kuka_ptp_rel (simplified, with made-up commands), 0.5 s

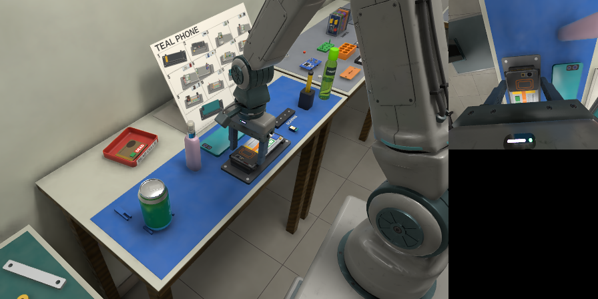R joints 15 22 -5 128 4 30 -109, 421 -130 785, 0 0 -100, 100 -10 0, 73. Torso joints 404. Base. Camera 120 431 1359, 41 -62 -67, -84 -55 0

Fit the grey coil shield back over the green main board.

PTP_REL {A1 -0.14, A2 -0.81, A3 -0.06, A4 0.05, A5 -0.20, A6 0.71, A7 0.26}
GRIP(0.0)
